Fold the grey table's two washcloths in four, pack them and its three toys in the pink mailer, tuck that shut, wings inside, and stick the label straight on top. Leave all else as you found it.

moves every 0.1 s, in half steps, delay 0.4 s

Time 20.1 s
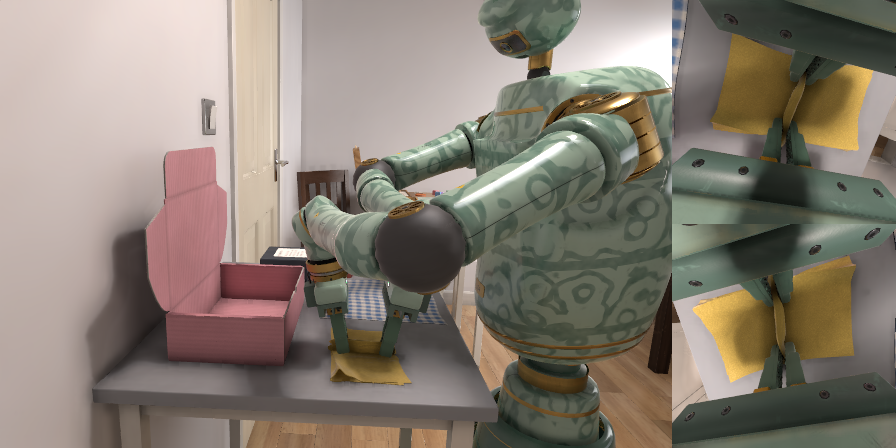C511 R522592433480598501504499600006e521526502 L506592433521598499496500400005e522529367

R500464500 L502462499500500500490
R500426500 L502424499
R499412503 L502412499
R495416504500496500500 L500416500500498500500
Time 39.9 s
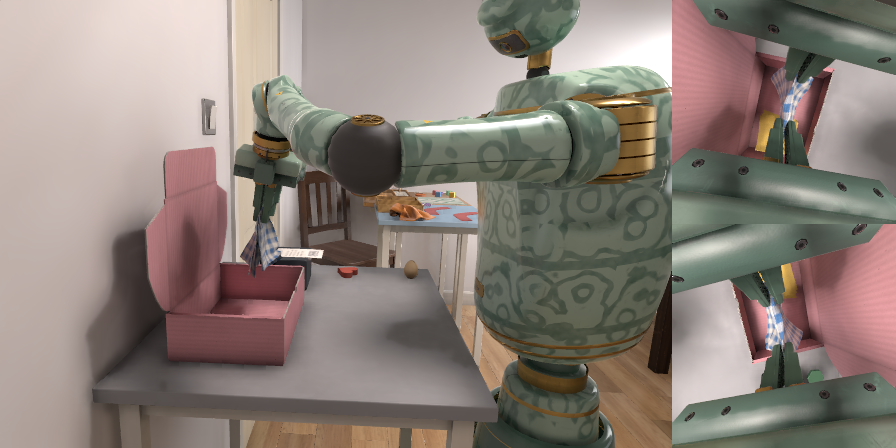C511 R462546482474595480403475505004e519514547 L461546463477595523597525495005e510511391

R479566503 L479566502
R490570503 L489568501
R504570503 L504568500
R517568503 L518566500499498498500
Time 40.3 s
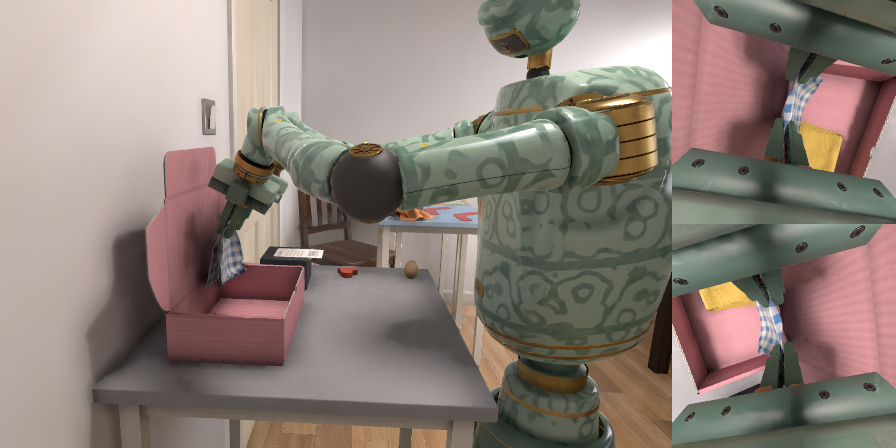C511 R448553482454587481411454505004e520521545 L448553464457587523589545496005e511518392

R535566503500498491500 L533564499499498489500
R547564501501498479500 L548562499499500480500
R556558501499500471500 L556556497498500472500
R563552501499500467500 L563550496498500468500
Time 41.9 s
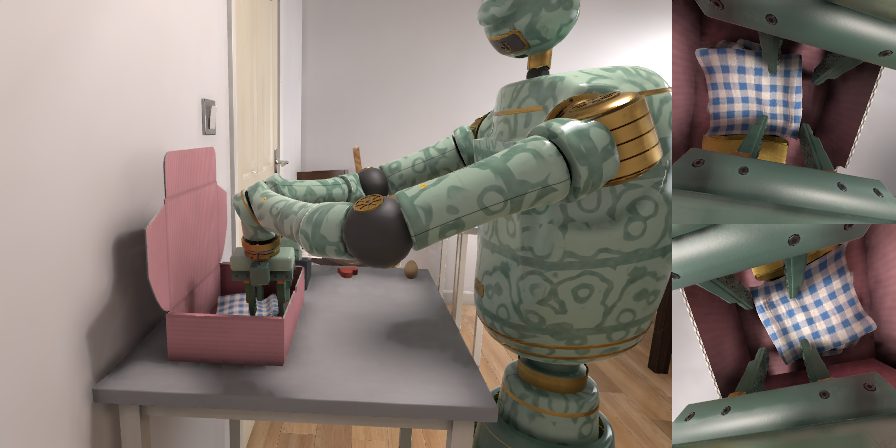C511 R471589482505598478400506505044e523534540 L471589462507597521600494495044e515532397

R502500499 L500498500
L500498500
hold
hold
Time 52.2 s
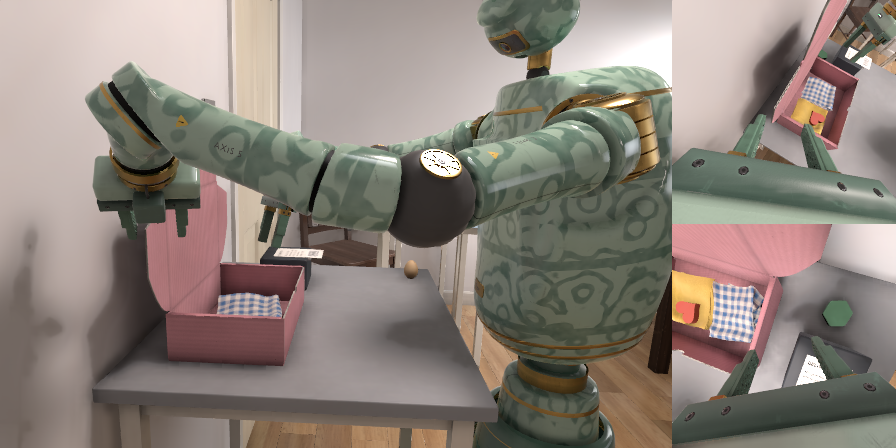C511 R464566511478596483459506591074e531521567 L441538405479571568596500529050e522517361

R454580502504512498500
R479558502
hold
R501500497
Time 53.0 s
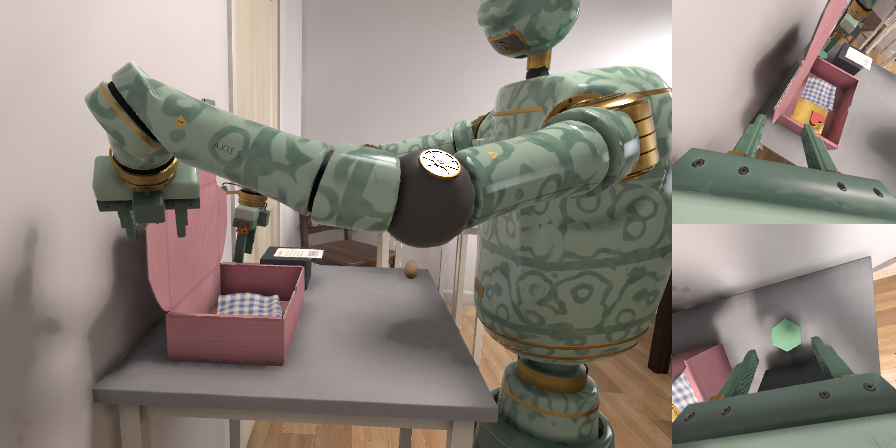C511 R446579526484599502508500600074e522521552 L441538405479571568596500529050e522517361

R485570514
R486570509
R490550503498498501460
R496528500499500503460
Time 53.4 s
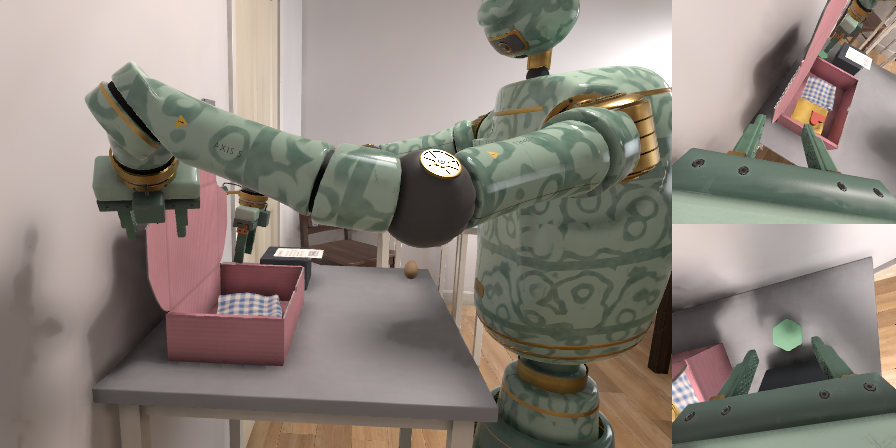C511 R446580526483599502507500600074e522522550 L441538405479571568596500529050e522517361

R499510498501500502460
R501504497500500500460
R499504498500500500490
R501504497500500500490
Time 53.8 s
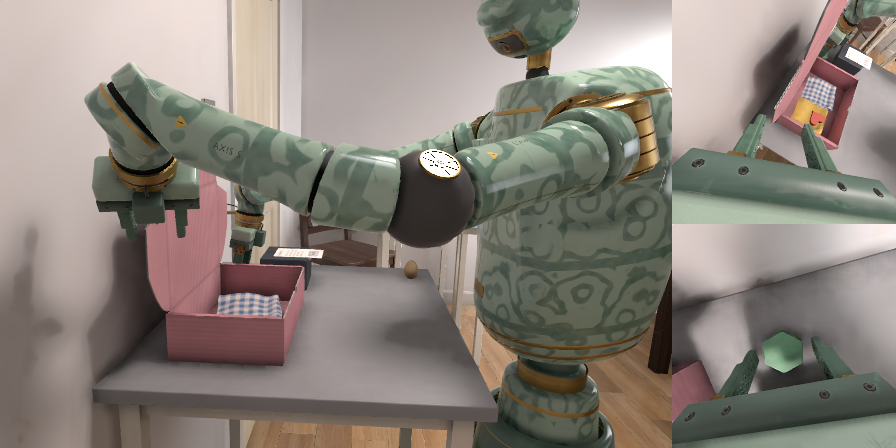C511 R443593528483599501507500600074e522526545 L441538405479571568596500529050e522517361

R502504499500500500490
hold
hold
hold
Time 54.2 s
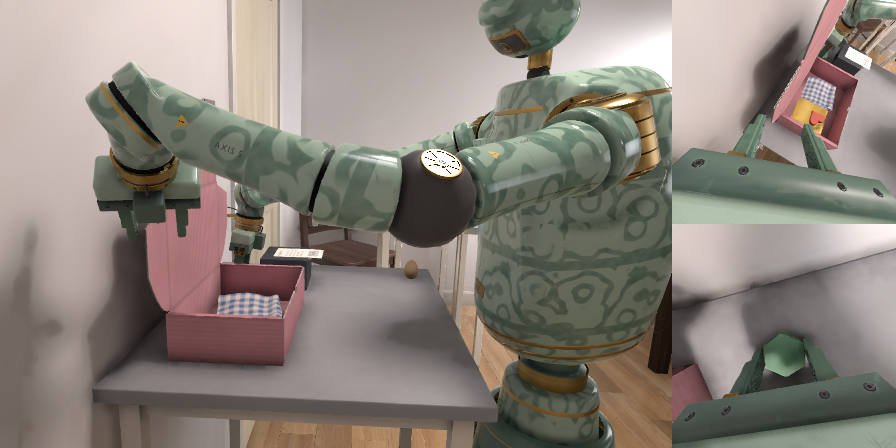C511 R443594528483599502507499600053e522527544 L441538405479571568596500529050e522517361

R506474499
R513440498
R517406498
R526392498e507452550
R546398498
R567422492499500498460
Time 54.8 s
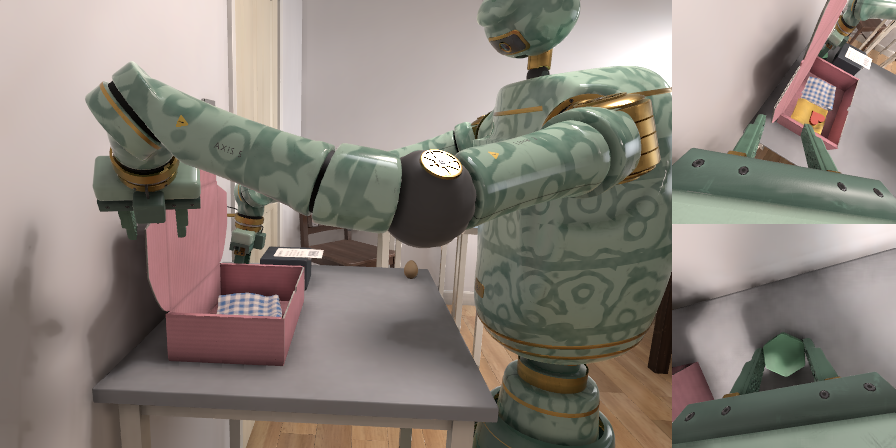C511 R444590528483598502507499600053e522525548 L441538405479571568596500529050e522517361

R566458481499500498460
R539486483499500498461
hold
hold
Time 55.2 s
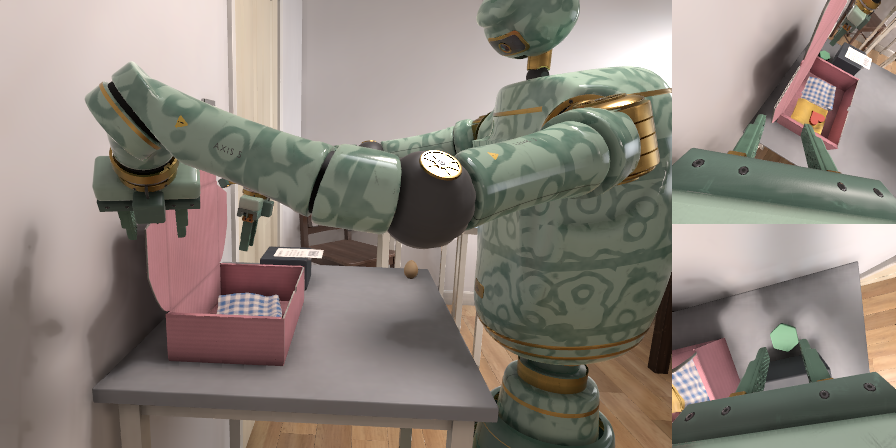C511 R450571528482598502507499600043e524518558 L441538405479571568596500529050e522517361

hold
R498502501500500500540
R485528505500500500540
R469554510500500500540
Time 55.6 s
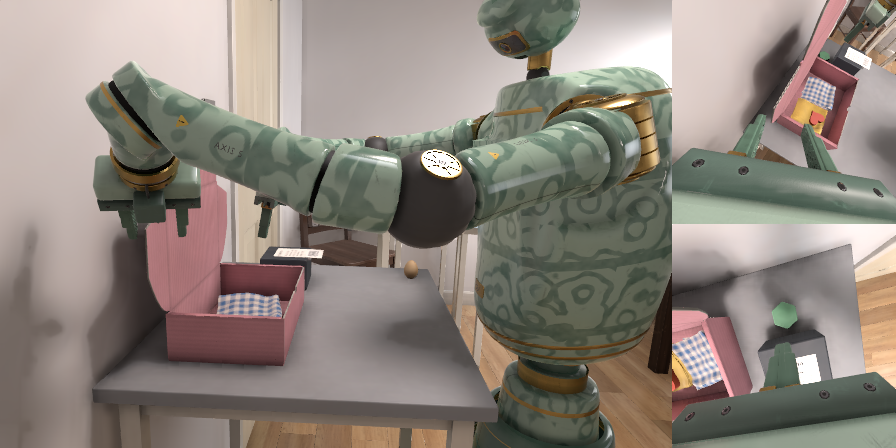C511 R458566525483598501507500600000e527516564 L441538405479571568596500529050e522517361

R461566512500498500540
R465568510499498503534
R476568505
R483566502
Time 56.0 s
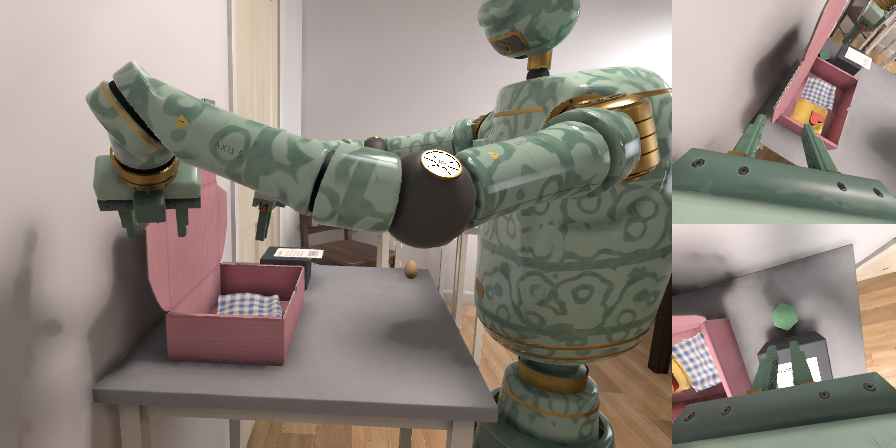C511 R456570526483599501507500600042e526519561 L441538405479571568596500529050e522517361

R487558502
R492548502500500500460
R496526500500500500460
R500510500501500502460
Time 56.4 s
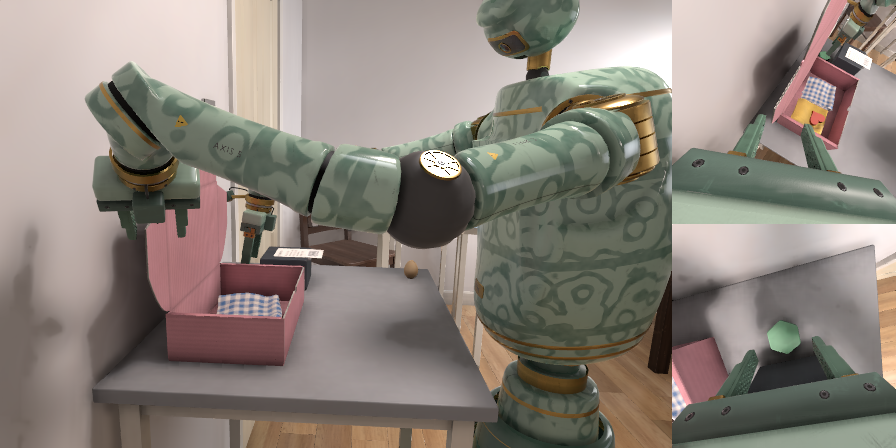C511 R449586528483599501506500600076e525526554 L441538405479571568596500529050e522517361

R502504499501500502490
R502504499500500500490
R502504499500500500490
hold
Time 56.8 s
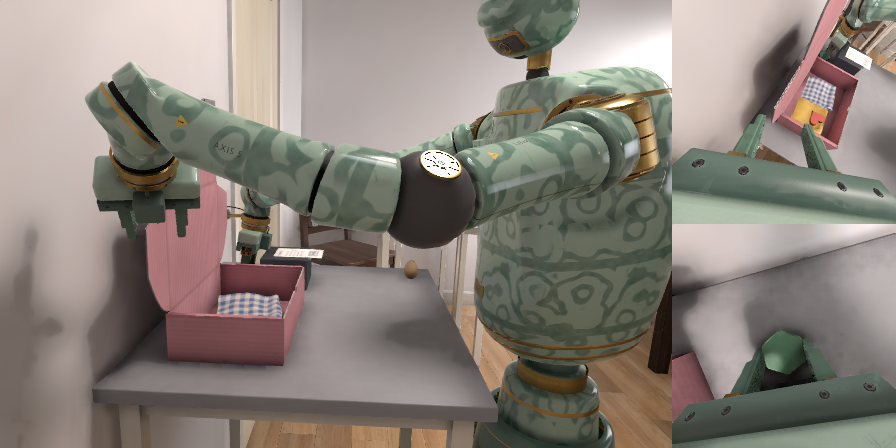C511 R447594528483599501506500600051e524528550 L441538405479571568596500529050e522517361

hold
hold
R506476499
R511442499
R516408501
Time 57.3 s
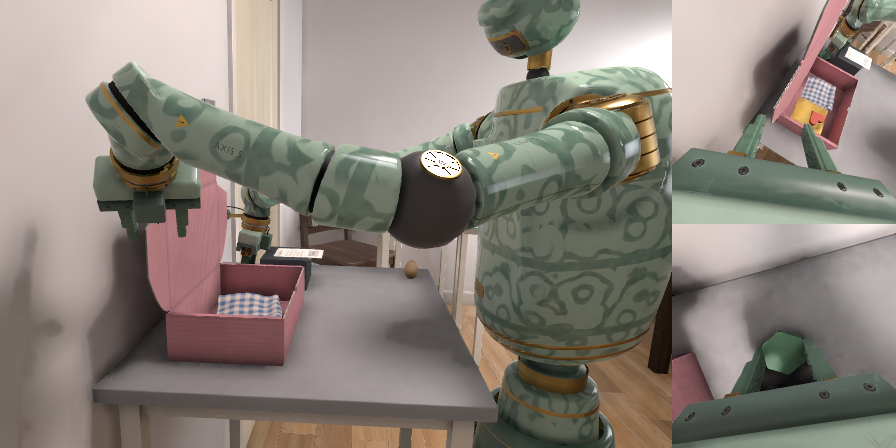C511 R447594528483598501506500600051e524529550 L441538405479571568596500529050e522517361

R524394499
R541400498e512452548
R558418492
R565454464
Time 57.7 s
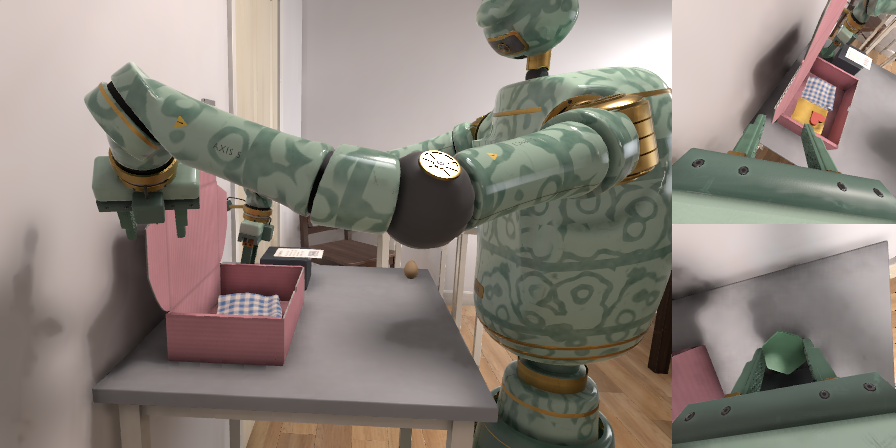C511 R449585528482598501506500600051e525527553 L441538405479571568596500529050e522517361

R561484433
R537496406
R515494388
R504494385
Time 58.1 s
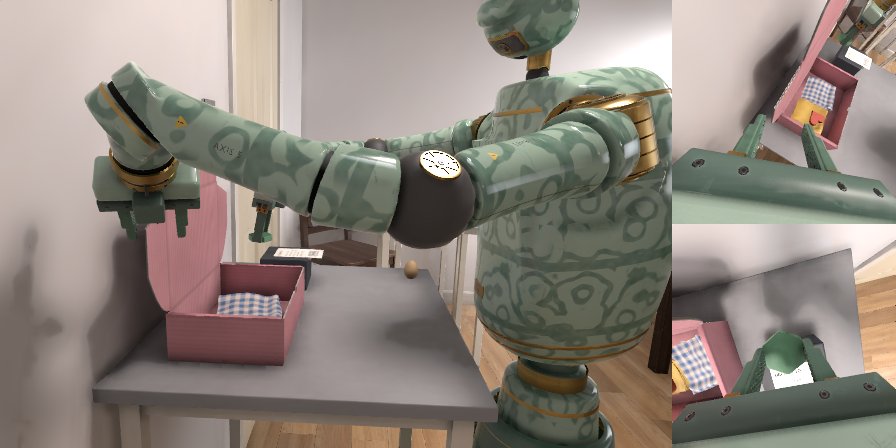C511 R460566524482598501506500600051e528517565 L441538405479571568596500529050e522517361

R501494384
R500496386
R501504393
R501536411
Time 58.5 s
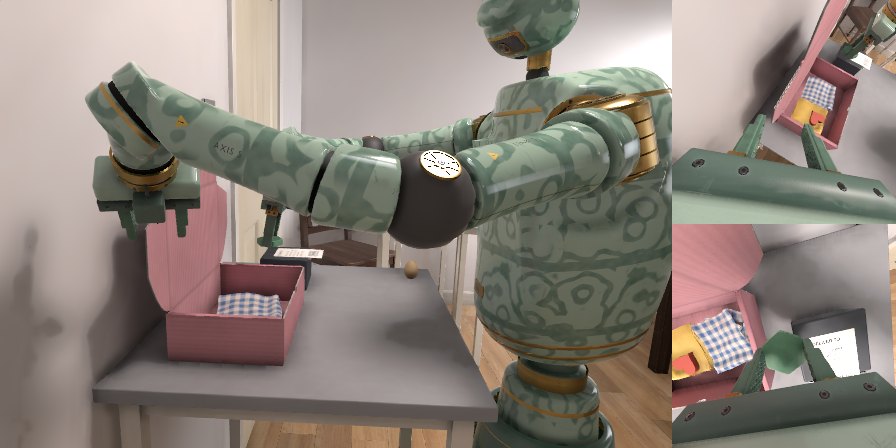C511 R464565501483598502507500600051e522515554 L441538405479571568596500529050e522517361

R501572437
R500592469
R500596491
R501576502
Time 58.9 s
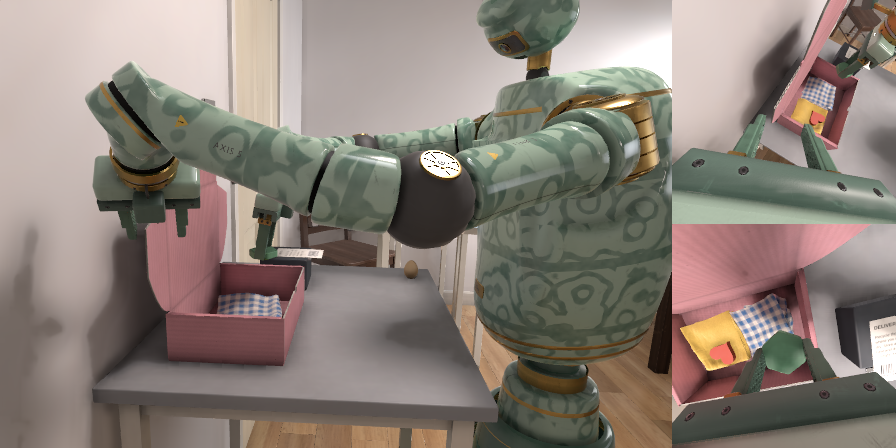C511 R464568478483599502507499600051e516516535 L441538404479571568596500529050e522517361

R501552502498500501517
R501528502
R501510502
hold
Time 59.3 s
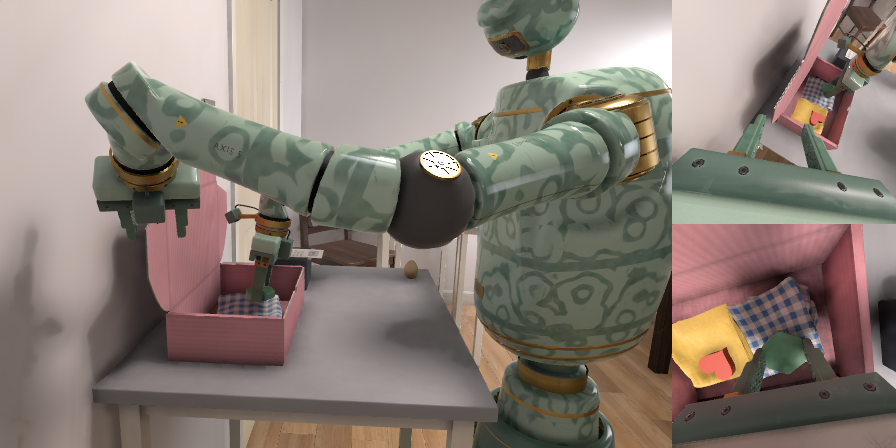C511 R464586473483599502506499600051e518524529 L441538405479571568596500529050e522517361

hold
hold
hold
hold
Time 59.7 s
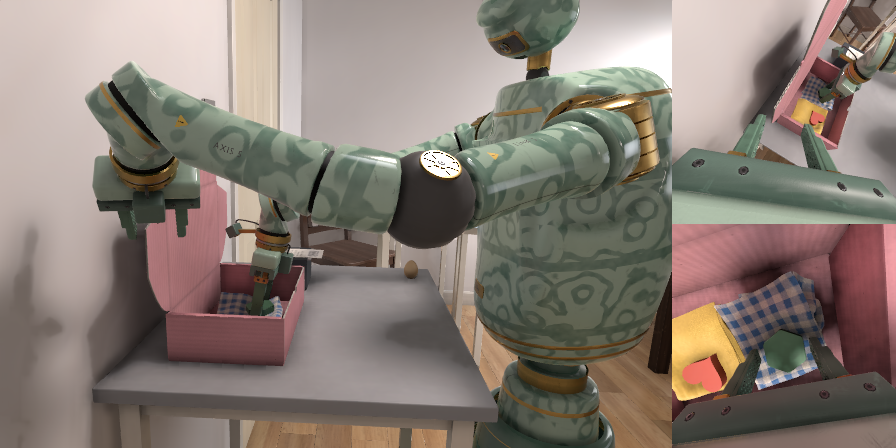C511 R464591474482598501506500600068e519529528 L441538405479571568596500529050e522517361

R503446501
R504394505500498500500
R517384516499492503500
R535402532497484504500
R558438556495470504500
R578476573495458507500
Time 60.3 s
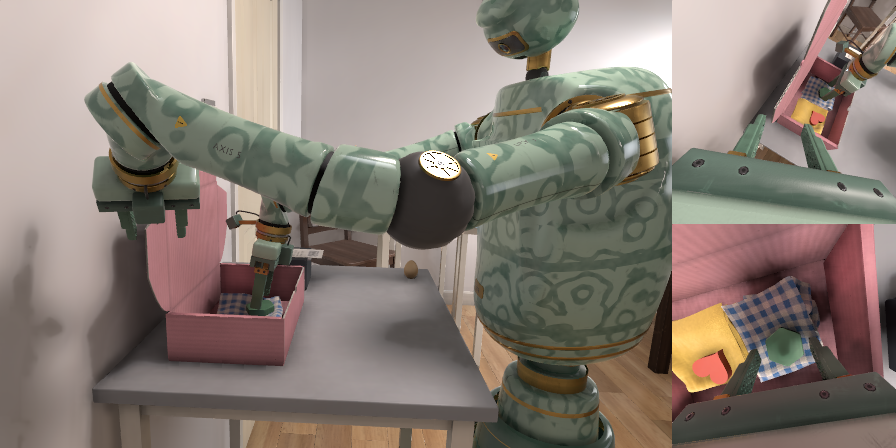C511 R464583474482598501506500600068e518527530 L441538405479571568596500529050e522517361

R587496582493452508500
R591500582493452508497
R592500580493454508500
R592500580495452507500
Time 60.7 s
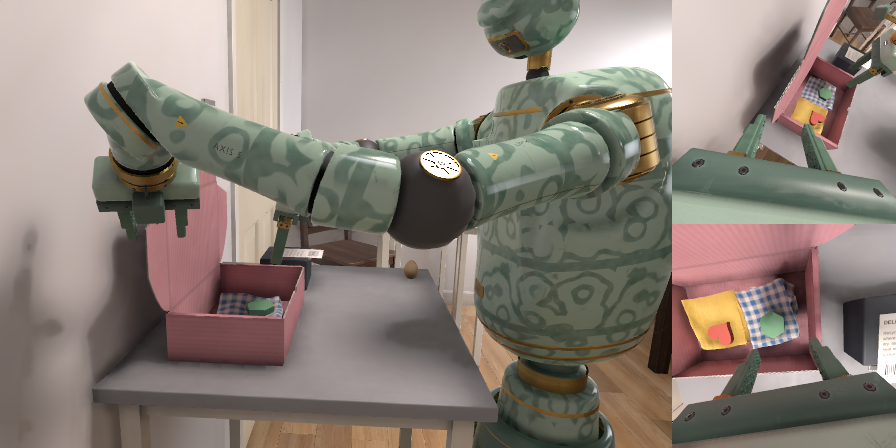C511 R474566483479598495489503599068e519518545 L441538404479571568596500529050e522517361

R590500581494452505500
R593500581492454506500
R596500582493452508500
R596500582493452508497
